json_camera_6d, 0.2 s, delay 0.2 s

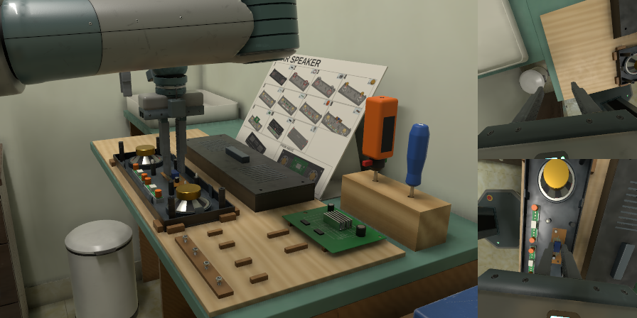R -142 20 985, -1 95 31, 90 -13 42, 20. L -336 -205 1336, 1 95 30, 33 28 -90, 70. Base. Camera 1167, -1 -95 -31
{"right": {"position": [-0.142, 0.020, 0.985], "rotation": [-0.444, -0.282, 0.850, 0.896, -0.134, 0.424], "gripper": 0.020}, "left": {"position": [-0.336, -0.205, 1.336], "rotation": [0.945, -0.109, 0.307, 0.326, 0.285, -0.901], "gripper": 0.070}, "base": [0.000, 0.000, 0.000]}

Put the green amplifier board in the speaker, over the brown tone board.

{"right": {"position": [-0.079, -0.005, 0.928], "rotation": [-0.445, -0.273, 0.853, 0.895, -0.141, 0.422], "gripper": 0.020}, "left": {"position": [-0.336, -0.205, 1.335], "rotation": [0.945, -0.109, 0.308, 0.326, 0.286, -0.901], "gripper": 0.070}, "base": [0.000, 0.000, 0.000]}
